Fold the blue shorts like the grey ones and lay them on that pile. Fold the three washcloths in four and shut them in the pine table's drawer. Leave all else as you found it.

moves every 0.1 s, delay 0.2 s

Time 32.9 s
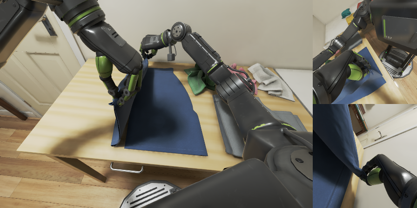C550 R486591405478587544404473504002t516536625i521554626m504553627r487547621l473549610e560577329 L477554300481597485402483511000t516458624i528449624m504448626r487453621l473451610e403542287 E480550

L497499499 B490479499
B495491500
hold
hold
hold
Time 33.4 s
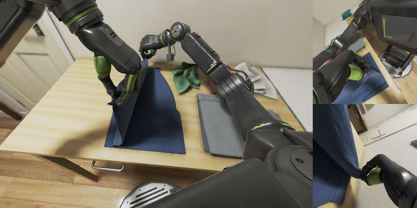C550 R485591405478587544404474504002t516536625i521554626m504553627r487547621l473549610e562577329 L477554300481597485402483511000t516458624i528449624m504448626r487453621l473451610e405543286 E480550

hold
hold
hold
hold
hold
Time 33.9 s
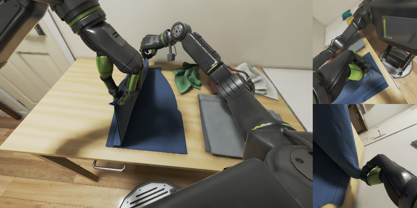C550 R486591405478587544404473504002t516536625i521554626m504553627r487547621l473549610e563577329 L478554300481597485402483511000t516458624i528449624m504448626r487453621l473451610e406542286 E480550

hold
hold
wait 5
R501499498500500502500 L504503497500500501500e501496500
R503501498501499503500 L509508496500500503500e502488499
R504503498501499505500 L514514495501501504500e503486499
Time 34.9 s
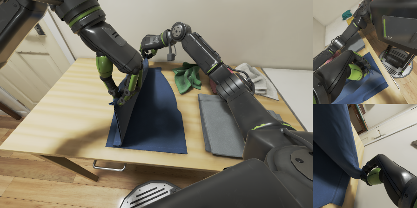C550 R486591405478587544404474504002t516536625i521554626m504553627r487547621l473549610e563577329 L478554300481597485402483511000t516458624i528449624m504448626r487453621l473451610e407542286 E480550

R504504498501499506500 L516517495501501505500e507487501
R504503498501498507500 L517519495501500505500e512494505
R504504498501498507500 L517519495501500505500e514500507
R504504498501499507500 L517520495501500505500e516502508
R504504498501499506500 L517519496501500506500e517502508
